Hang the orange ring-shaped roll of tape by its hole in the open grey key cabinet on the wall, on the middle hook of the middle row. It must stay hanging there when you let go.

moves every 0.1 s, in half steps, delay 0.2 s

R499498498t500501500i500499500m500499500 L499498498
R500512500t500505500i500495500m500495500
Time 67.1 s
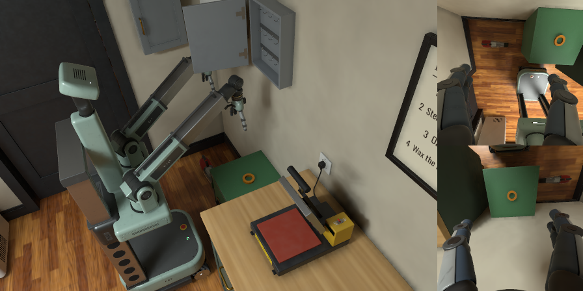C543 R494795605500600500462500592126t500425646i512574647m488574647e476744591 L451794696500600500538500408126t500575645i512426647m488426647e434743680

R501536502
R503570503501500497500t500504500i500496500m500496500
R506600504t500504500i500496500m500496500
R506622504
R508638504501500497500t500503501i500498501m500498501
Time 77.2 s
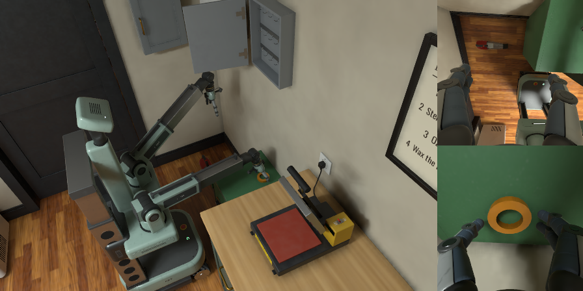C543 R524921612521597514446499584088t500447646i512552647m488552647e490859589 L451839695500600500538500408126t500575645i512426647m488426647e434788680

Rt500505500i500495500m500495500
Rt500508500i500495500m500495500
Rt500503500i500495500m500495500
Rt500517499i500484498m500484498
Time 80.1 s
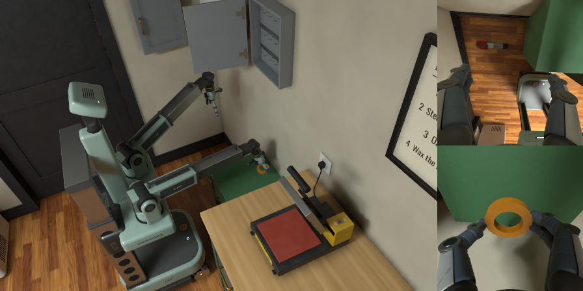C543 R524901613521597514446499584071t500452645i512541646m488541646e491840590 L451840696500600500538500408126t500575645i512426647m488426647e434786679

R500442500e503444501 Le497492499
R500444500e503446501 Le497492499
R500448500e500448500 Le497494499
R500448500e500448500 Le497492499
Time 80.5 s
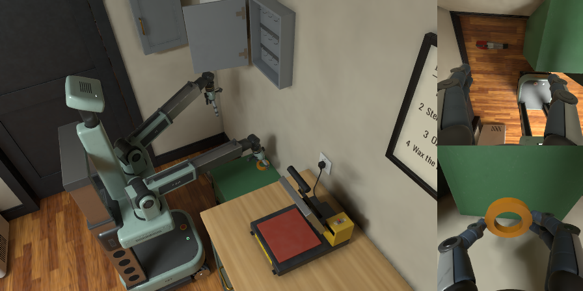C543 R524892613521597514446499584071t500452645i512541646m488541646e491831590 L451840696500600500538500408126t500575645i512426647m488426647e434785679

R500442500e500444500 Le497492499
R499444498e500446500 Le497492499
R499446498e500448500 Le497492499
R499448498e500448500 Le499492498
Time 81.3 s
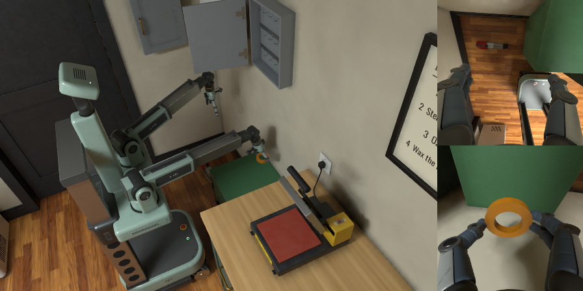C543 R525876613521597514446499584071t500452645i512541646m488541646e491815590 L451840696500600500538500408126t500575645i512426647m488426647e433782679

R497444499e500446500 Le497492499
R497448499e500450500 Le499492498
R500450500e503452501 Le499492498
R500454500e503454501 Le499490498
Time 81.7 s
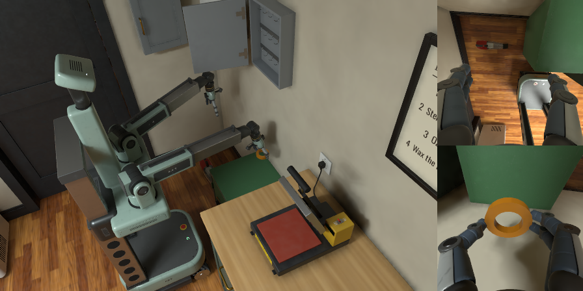C543 R524869613521597514446499584071t500452645i512541646m488541646e491806590 L451840696500600500538500408126t500575645i512426647m488426647e433781679

R500458500e503458501 L499496498e499490498
R500462500e502462499 Le499492498
R499468498e502468499 Le500494500
R499472498e502474499 Le500494500
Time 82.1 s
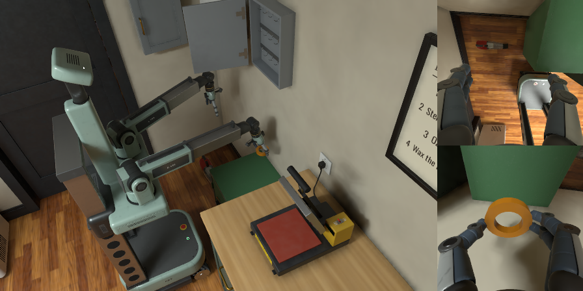C543 R524861613521597514446499584071t500452645i512541646m488541646e491799590 L451840696500600500538500408126t500575645i512426647m488426647e433780679

R499476498
R499480498e502482499 Le500496500
R500484500e502486499 Le500496500
hold
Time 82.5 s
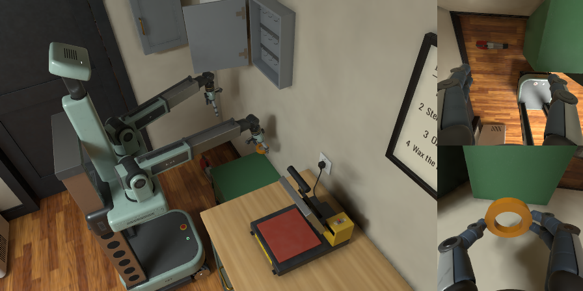C543 R524856613521597514446499584071t500452645i512541646m488541646e491795590 L451840696500600500538500408126t500575645i512426647m488426647e433779678

hold
hold
hold
R497474499506506500500
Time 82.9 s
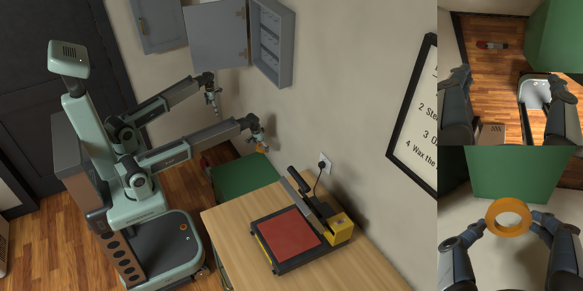C543 R524855613521597514446499584071t500452645i512541646m488541646e491793590 L451840695500600500538500408126t500575645i512426647m488426647e433778678

R497448499514510497500
R497414499525518493500
R496390499533524491500
R496372501539528491500
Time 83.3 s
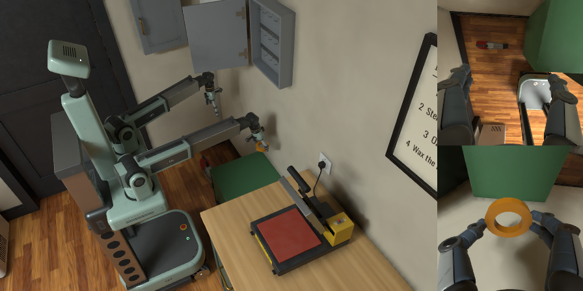C543 R524851613522596517448496586071t500452645i512541646m488541646e490791589 L451840696500600500538500408126t500575645i512426647m488426647e433778678

R496364501541532490500
R496360501543532489500
R494358502543532489500
R494358502543532489500
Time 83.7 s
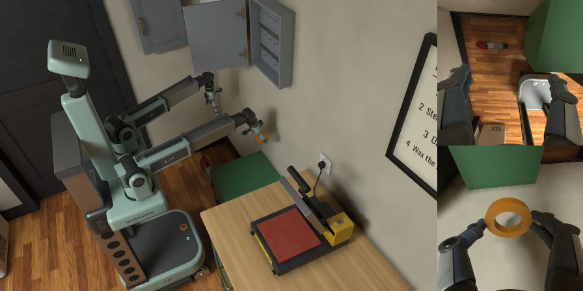C543 R524832614530590532461481590071t500452645i512541646m488541646e485779582 L451840696500600500538500408126t500575645i512426647m488426647e433778678

R494360502543532489500
R494364502543532489500
R495366504543532489500
R495368504543532489500
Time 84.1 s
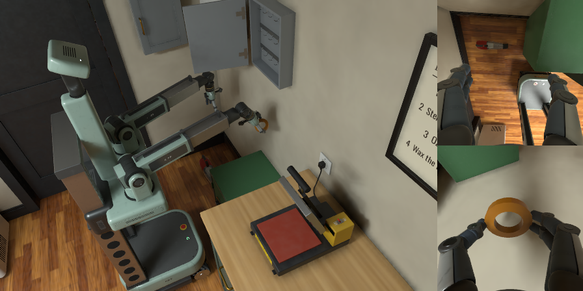C543 R524811614542579544475463589071t500452645i512541646m488541646e478766575 L451840695500600500538500408126t500575645i512426647m488426647e433778678

R495372504543532489500
R492378503543532489500
R492382503543532489500
R493386505545532489500
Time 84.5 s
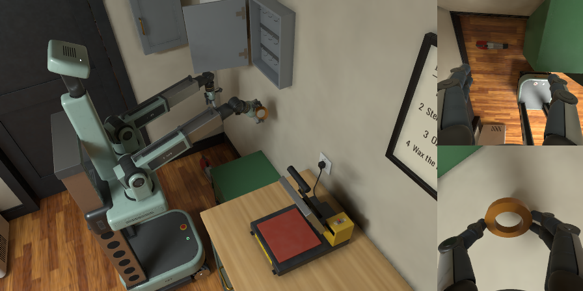C543 R523791615554566553487445582071t500452645i512541646m488541646e470756571 L451840695500600500538500408126t500575645i512426647m488426647e433778678

R495388504545532489500
R495392504545532489500
R495396504542532487500
R495400504542532487500
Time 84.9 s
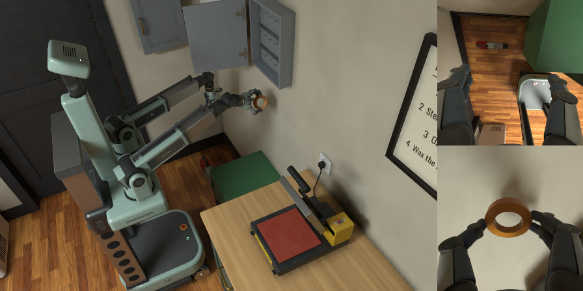C543 R523773616566550556497428569071t500452645i512541646m488541646e463750569 L451840695500600500538500408126t500575645i512426647m488426647e433778678

R493400505542530487500
R496396506541530490500
R496388506539528491500
R496374508535526492500
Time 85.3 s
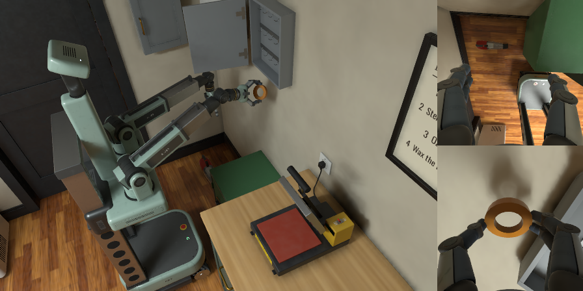C543 R522758617578534553502414552071t500452645i512541646m488541646e456745571 L451840695500600500538500408126t500575645i512426647m488426647e433778678

R496358506533524491500
R494348506533524491500
R494342506533524491500
R494340508535526490500
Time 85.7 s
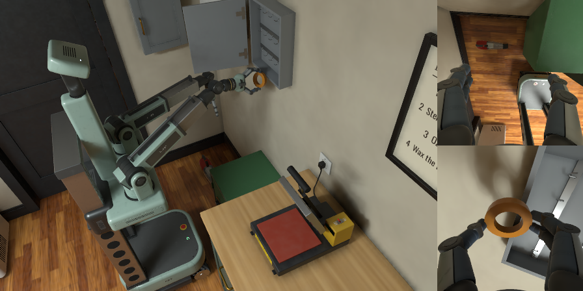C543 R522739618586521546504406534071t500452645i512541646m488541646e452737574 L451840695500600500538500408126t500575645i512426647m488426647e433778678

R494342508535526490500
R496352508537528489500
R496366506535526490500
R498394505529522492500
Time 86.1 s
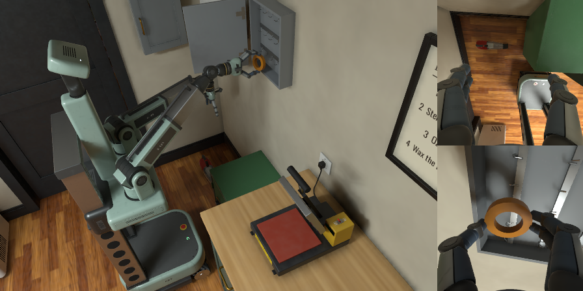C543 R522715619592510537504402517071t500452645i512541646m488541646e449722581 L451840695500600500538500408126t500575645i512426647m488426647e433778678

R497420503523516494500
R498452501
R498470501509506497500
hold
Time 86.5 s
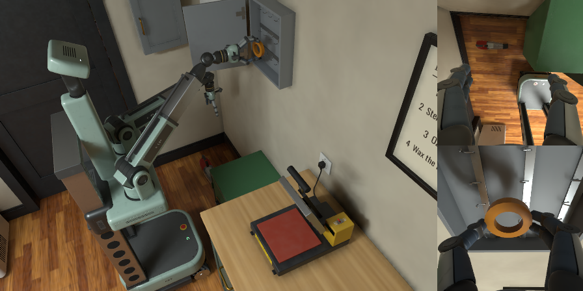C543 R521699620596501527501400502071t500452645i512541646m488541646e447711588 L451840696500600500538500408126t500575645i512426647m488426647e433778678

hold
hold
hold
R519496506
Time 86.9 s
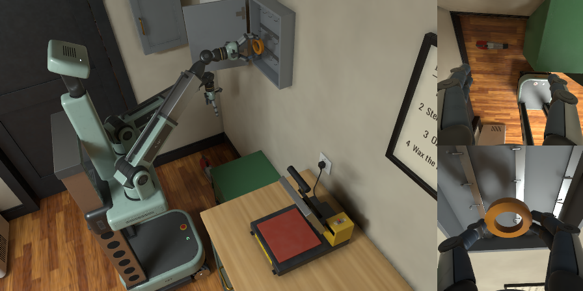C543 R521696620597499525500400499071t500452645i512541646m488541646e447709589 L451840696500600500538500408126t500575645i512426647m488426647e433778678

R539492516500502500500
R557490523
R562490525497502499500
R557494523
R550496521
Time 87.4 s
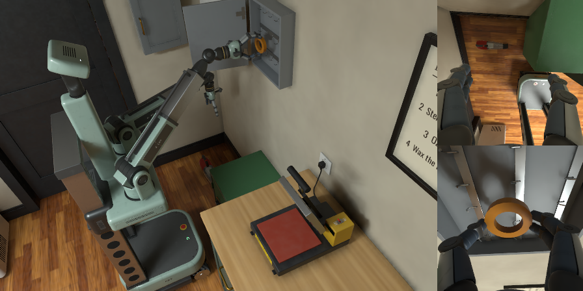C543 R525695622597499524500400499071t500452645i512541646m488541646e451708591 L451840695500600500538500408126t500575645i512426647m488426647e433778678

R541500515
R534504512
R523508507
R515510506
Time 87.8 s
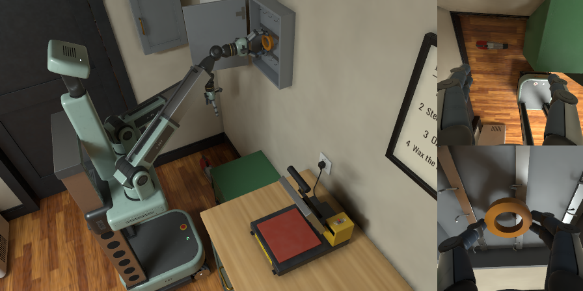C543 R534695625597499524499400500071t500452645i512541646m488541646e458707595 L451840696500600500538500408126t500575645i512426647m488426647e433778678

R507508502
hold
hold
hold
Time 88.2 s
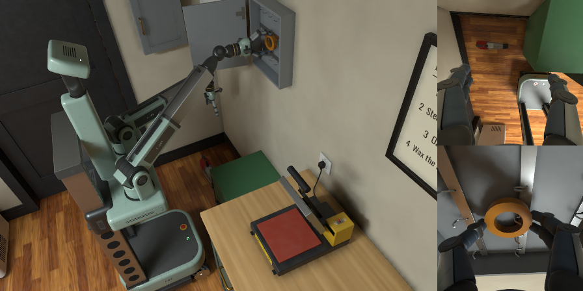C543 R537696626597499524499400500071t500452645i512541646m488541646e461709597 L451840696500600500538500408126t500575645i512426647m488426647e433778678

hold
Rt500519498i500484498m500484498
R499498498t500499500i500499500m500499500
R497498497t500498500i500502500m500502500
R492498496t500497500i500504500m500504500
R482498491t500491500i500513500m500513500
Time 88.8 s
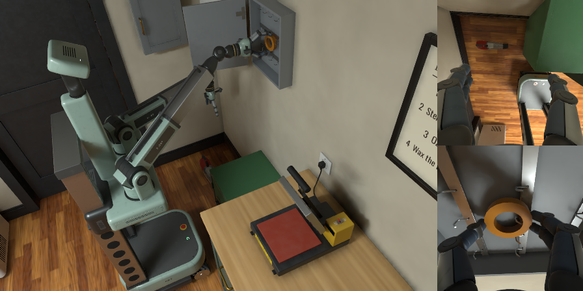C543 R537697626597499524499400500073t500451645i512541646m488541646e461709597 L451840695500600500538500408126t500575645i512426647m488426647e433778678

R467498484t500488500i500517500m500517500
R445498475t500493500i500512500m500512500
R422498466t500499500i500504500m500504500
R405498459t500503500
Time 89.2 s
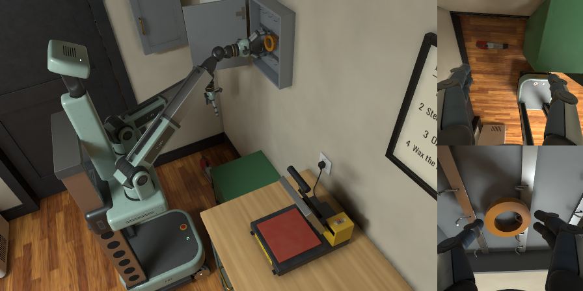C543 R535697626597499524499400500092t500443645i512552647m488552647e459709596 L451840696500600500538500408126t500575645i512426647m488426647e433778678

R398496457
R410498461
R429498467
R455498480
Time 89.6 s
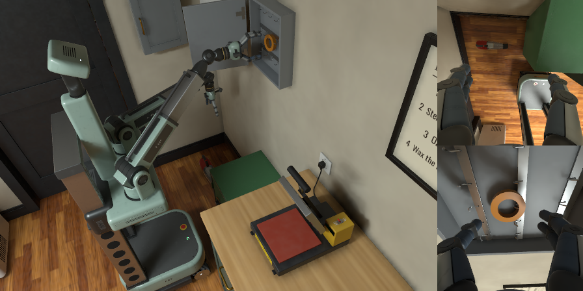C543 R522697620597499524499400500097t500442645i512556647m488556647e448710590 L451840696500600500538500408126t500575645i512426647m488426647e433778678

hold
hold
hold
hold
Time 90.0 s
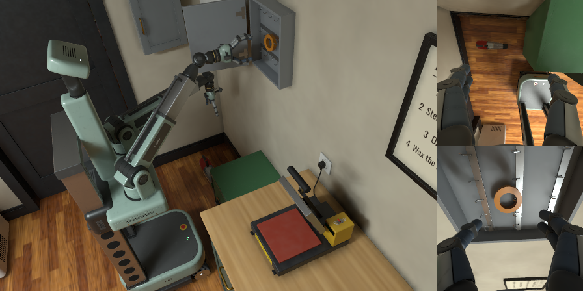C543 R513697616597499524499400500097t500443645i512556647m488556647e439711586 L451840695500600500538500408126t500575645i512426647m488426647e433778678

hold
hold
hold
hold
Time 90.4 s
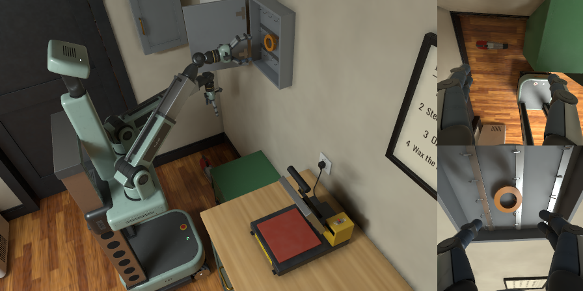C543 R513697616597499524499400500097t500443645i512556647m488556647e439711586 L451840695500600500538500408126t500575645i512426647m488426647e433778678

hold
hold
hold
hold
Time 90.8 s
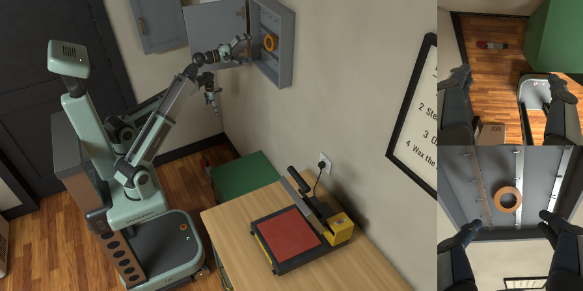C543 R513697616597499524499400500097t500443645i512556647m488556647e439710586 L451840695500600500538500408126t500575645i512426647m488426647e433778678

done
